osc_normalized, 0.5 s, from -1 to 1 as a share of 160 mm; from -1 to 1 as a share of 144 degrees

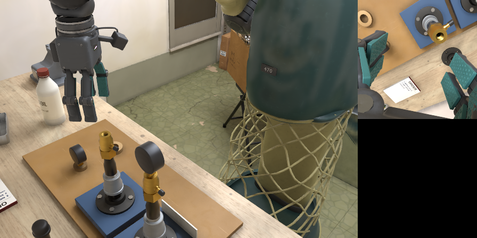R 843 -3 284, 0 0 -100, 71 70 -1, 85. Base. Camera 1080 528 620, -55 -62 -56, -74 67 0

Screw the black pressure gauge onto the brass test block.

[0.001, -0.351, -0.096, 0.002, 0.003, 0.411, -0.51, 0.000, 0.000, 0.000]
